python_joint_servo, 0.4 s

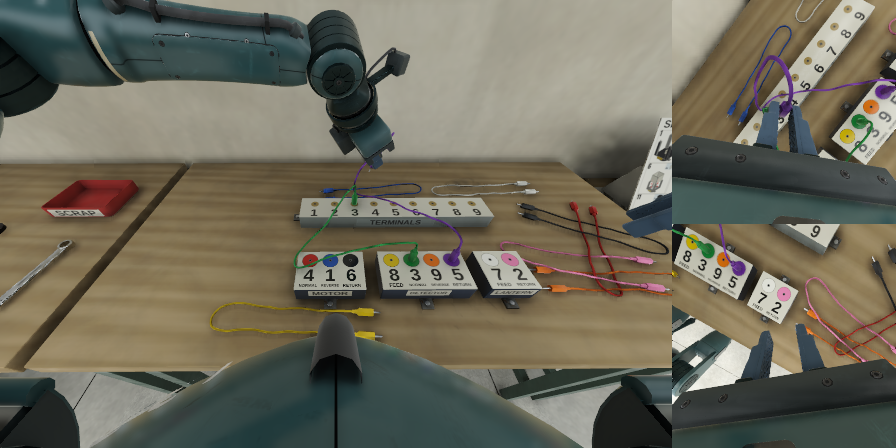R joints 119 100 -87 118 109 -100 -19, 326 -415 214, 26 24 -93, 67 -74 0, 30. L joints 116 15 -101 96 89 -58 19, 501 -72 209, 45 -36 -82, -85 -44 -27, 14. Torso joints 349. Base. Head 0 46. Camera 110 0 428, 70 0 -72, 0 -100 0
right.servo_j([2.069, 1.743, -1.527, 2.052, 1.896, -1.738, -0.328])
right.gripper.move(0.030)
left.servo_j([2.025, 0.262, -1.766, 1.682, 1.561, -1.010, 0.332])
left.gripper.move(0.014)
torso.move(0.349)
base.move(0.000, 0.000, 0.000)
head.move(0.000, 0.798)

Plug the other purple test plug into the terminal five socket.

right.servo_j([2.069, 1.742, -1.526, 2.053, 1.897, -1.739, -0.326])
left.servo_j([1.789, 0.143, -1.755, 1.409, 1.553, -0.780, 0.274])
left.gripper.move(0.000)
head.move(0.002, 0.797)
